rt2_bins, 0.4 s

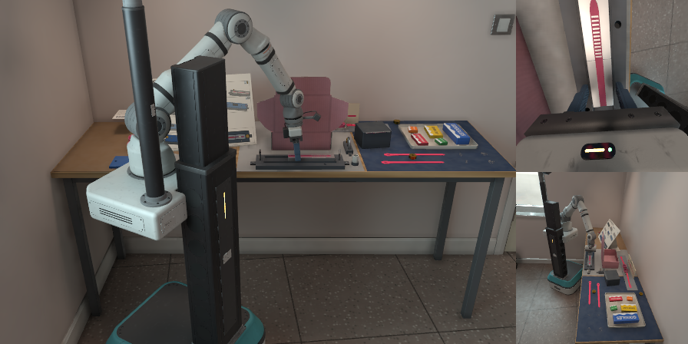R -213 -501 38, -13 1 -99, -47 88 7, 50. Base. Camera -932 1063 839, 44 -77 -45, -87 -49 -1

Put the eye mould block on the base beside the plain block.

0 138 134 157 130 125 113 138 128 128 128
